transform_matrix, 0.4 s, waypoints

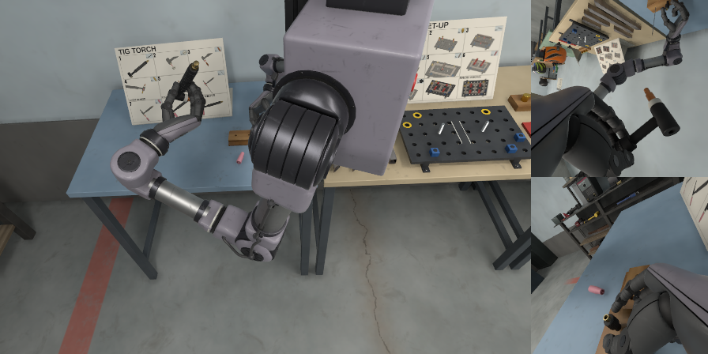R 366 -337 911, -50 73 -47, 86 45 -22, 17, tips 15 24 124, 22 68 126, 5 43 75, -11 40 67, -27 38 60. L 391 4 1323, 27 -80 54, 69 55 47, 14, tips 16 -31 124, 22 -60 126, 5 -60 125, -12 -59 122, -30 -55 109. Base. Camera -70 531 1803, 29 -56 -78, -92 -38 -7
right matrix: -0.053 0.863 -0.502 0.366 0.516 0.454 0.726 -0.337 0.855 -0.221 -0.470 0.911; gripper: 0.017; thumb: 0.015 0.024 0.124; index: 0.022 0.068 0.126; middle: 0.005 0.043 0.075; ring: -0.011 0.040 0.067; little: -0.027 0.038 0.060
left matrix: 0.670 0.692 0.268 0.391 -0.245 0.547 -0.800 0.004 -0.700 0.471 0.536 1.323; gripper: 0.014; thumb: 0.016 -0.031 0.124; index: 0.022 -0.060 0.126; middle: 0.005 -0.060 0.125; ring: -0.012 -0.059 0.122; little: -0.030 -0.055 0.109
base: 0.000 0.000 0.000

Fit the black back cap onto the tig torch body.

right matrix: -0.053 0.863 -0.502 0.366 0.516 0.454 0.726 -0.338 0.855 -0.221 -0.470 0.911; gripper: 0.013; thumb: 0.015 0.028 0.124; index: 0.022 0.064 0.126; middle: 0.005 0.043 0.074; ring: -0.011 0.040 0.066
left matrix: 0.675 0.686 0.271 0.390 -0.239 0.551 -0.800 0.003 -0.698 0.475 0.536 1.323; gripper: 0.000; thumb: 0.021 -0.068 0.106; index: 0.020 -0.038 0.115; middle: 0.005 -0.048 0.119; ring: -0.013 -0.054 0.120
